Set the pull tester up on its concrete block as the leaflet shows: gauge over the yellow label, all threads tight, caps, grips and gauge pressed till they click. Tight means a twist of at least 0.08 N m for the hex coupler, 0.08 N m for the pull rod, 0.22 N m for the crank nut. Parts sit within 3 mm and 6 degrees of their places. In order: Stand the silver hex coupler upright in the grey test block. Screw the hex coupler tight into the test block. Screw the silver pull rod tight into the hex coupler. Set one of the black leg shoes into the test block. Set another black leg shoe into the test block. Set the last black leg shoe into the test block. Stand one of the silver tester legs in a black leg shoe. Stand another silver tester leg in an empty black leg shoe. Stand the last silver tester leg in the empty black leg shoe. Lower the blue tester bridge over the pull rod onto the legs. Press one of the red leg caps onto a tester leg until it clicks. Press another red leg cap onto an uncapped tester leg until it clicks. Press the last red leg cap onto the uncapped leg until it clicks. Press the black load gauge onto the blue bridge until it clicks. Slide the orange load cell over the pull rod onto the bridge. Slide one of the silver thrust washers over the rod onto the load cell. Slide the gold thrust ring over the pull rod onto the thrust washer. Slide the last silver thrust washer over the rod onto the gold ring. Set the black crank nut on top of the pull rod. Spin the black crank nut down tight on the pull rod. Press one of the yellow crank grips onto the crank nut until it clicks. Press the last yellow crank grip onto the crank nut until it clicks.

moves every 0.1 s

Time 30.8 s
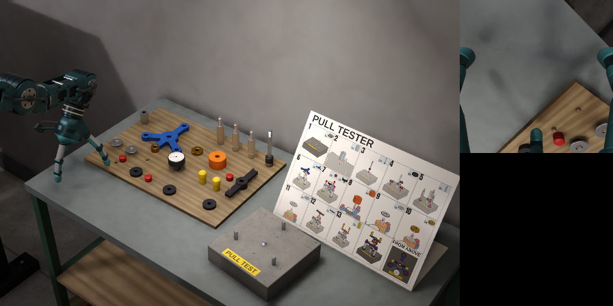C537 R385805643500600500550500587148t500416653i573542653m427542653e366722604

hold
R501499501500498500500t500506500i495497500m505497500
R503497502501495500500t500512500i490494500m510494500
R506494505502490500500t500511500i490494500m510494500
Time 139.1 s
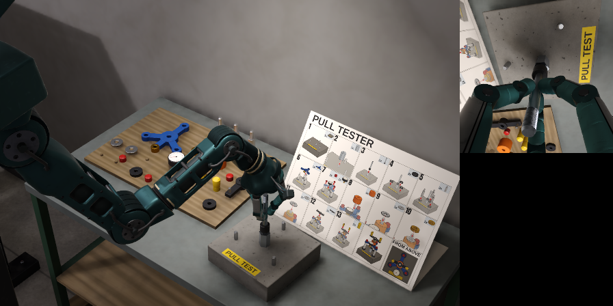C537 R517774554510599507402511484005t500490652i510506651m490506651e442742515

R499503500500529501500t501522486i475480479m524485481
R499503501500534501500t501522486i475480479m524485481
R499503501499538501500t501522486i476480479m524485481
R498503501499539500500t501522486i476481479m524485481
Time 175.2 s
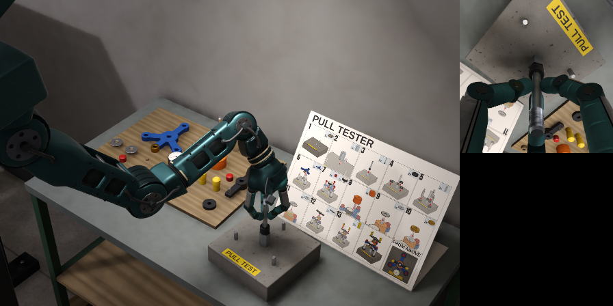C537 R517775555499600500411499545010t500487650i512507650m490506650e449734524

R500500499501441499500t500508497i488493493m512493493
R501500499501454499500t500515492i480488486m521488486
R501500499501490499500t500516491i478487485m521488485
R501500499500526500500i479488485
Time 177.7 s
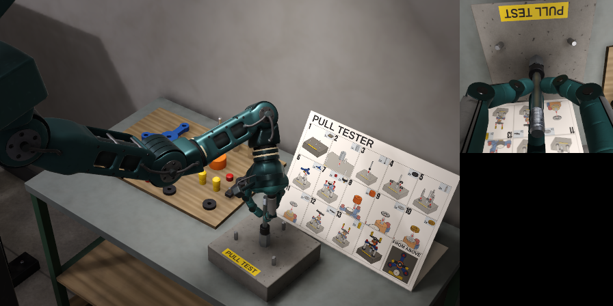C537 R517776555500600500477500597009t500487650i512507651m490506651e460718533

R500501500500475499500
R500501500500462499500t500503499m503498498
R499500500500453500500i496497498
R500500500500449500500m504498498
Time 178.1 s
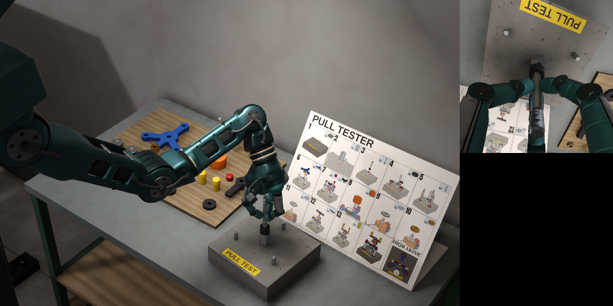C537 R517776555499600500434499575008t500487650i512507650m490506650e454728529

R500500499500448499500i495497498
R500500499500452499500
R500500499500459499500t500499501i499499500m501500500
R501500499500470499500t500510495i486492491m514492491
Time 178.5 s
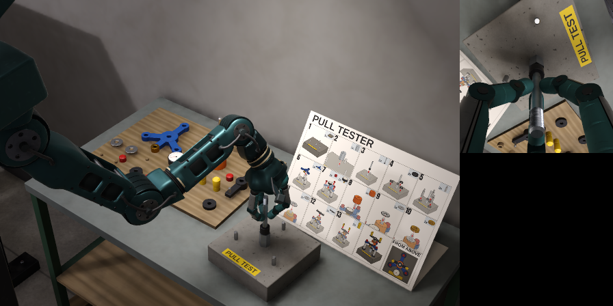C537 R517776555500600500401500517009t500487650i511507651m490506651e448736522

R501500499500480499500t500521487i473484479m527484478
R501500499500488500500t500527481i466480469m534480468
R501499499501494500500i467481470
R501499499501499500500t500525483
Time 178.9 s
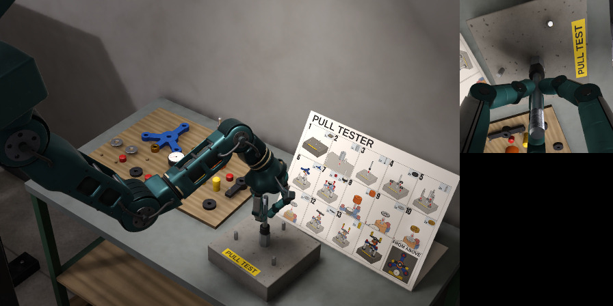C537 R517776555500600499400500496005t500490649i510506650m491505650e447738519

R501499500500504500500
R501499500500508500500
R501499500500511500500
R501499499500519500500
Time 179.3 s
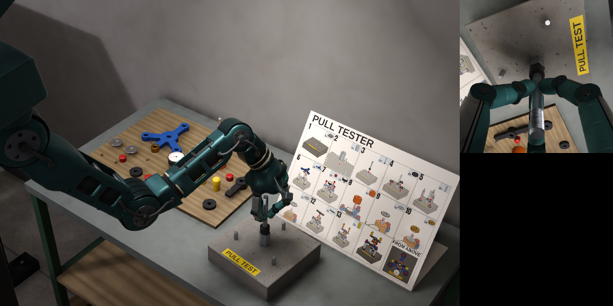C537 R517776555500600500400500505005t500490649i510506650m491505650e447737520

R501499499500527500500
R500499500500537500500
R500499500500544500500
R500499500500548500500
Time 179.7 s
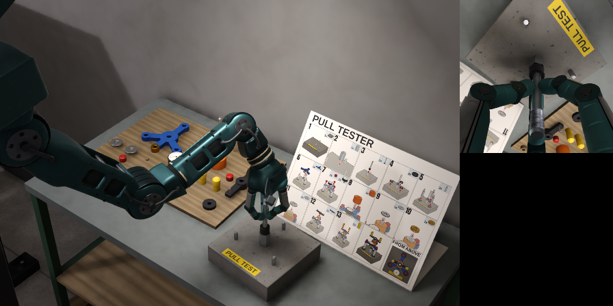C537 R517776555500600500415500552005t500490649i510506650m492505650e450732525

R500499500500549500500
R500499500500545500500
R500499500500538500500t500522485i470483474m530483473
R500499500500526500500t500511494i485491490m515491490
